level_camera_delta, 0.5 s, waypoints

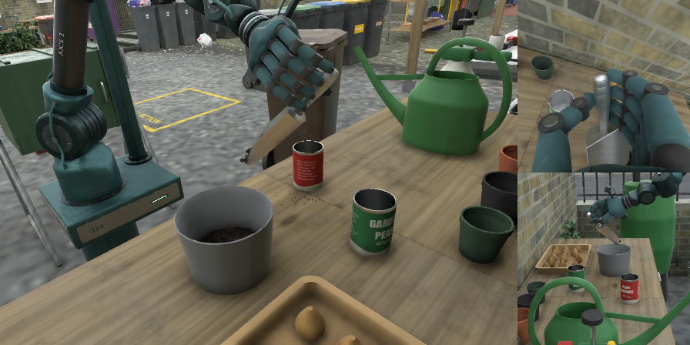R 77 142 525, 53 43 -73, -64 -36 -68, 14, tips 0 -19 144, 35 12 147, 12 14 146, -12 13 147, -35 11 146. Camera 1278, -3 48 88, 100 7 0

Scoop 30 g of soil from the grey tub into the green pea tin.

R422548423491527479486t500525489i500491497m500483493r500489496l500492497
